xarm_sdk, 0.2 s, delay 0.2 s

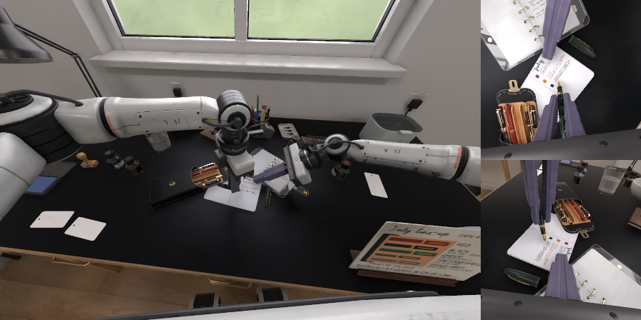R 468 -86 22, 8 79 -61, 100 -10 0, 0. L 422 -2 59, -1 3 -100, -92 -38 0, 12. Base. Camera 148 -5 483, 67 -4 -74, -7 -100 0
right.set_servo_cartesian([467.5, -86.4, 22.3, 180.0, -52.4, 84.6])
right.set_gripper_position(0)
left.set_servo_cartesian([422.4, -2.4, 59.0, -179.8, 1.7, -67.6])
left.set_gripper_position(81)
base.move(0.0, 0.0, 0.0)

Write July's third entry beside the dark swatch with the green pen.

right.set_servo_cartesian([467.7, -86.1, 21.4, 180.0, -52.3, 84.5])
right.set_gripper_position(1)
left.set_servo_cartesian([422.8, -3.6, 53.5, -179.8, 2.0, -67.5])
left.set_gripper_position(0)
